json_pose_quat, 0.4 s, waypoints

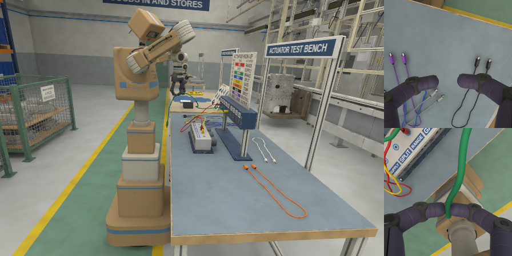R 247 -141 314, 1 0 -100, -71 -71 -1, 2, tips 0 -10 130, 0 8 131. L 303 361 239, 0 -1 -100, -29 96 -1, 22, tips 0 19 130, 0 -19 131. Base. Camera 210 -1471 550, 10 94 -32, 99 -9 5
{"right": {"position": [0.247, -0.141, 0.314], "rotation": [0.003, -0.924, 0.382, -0.005], "gripper": 0.002, "thumb": [0.000, -0.010, 0.130], "index": [0.000, 0.008, 0.131]}, "left": {"position": [0.303, 0.361, 0.239], "rotation": [0.001, 0.148, -0.989, 0.003], "gripper": 0.022, "thumb": [0.000, 0.019, 0.130], "index": [0.000, -0.019, 0.131]}, "base": [0.000, 0.000, 0.000]}

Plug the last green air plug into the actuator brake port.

{"right": {"position": [0.291, -0.212, 0.351], "rotation": [0.000, -0.924, 0.383, -0.003], "gripper": 0.000, "thumb": [0.000, -0.005, 0.127], "index": [0.000, -0.001, 0.126]}, "left": {"thumb": [0.000, 0.020, 0.130], "index": [0.000, -0.020, 0.131]}}
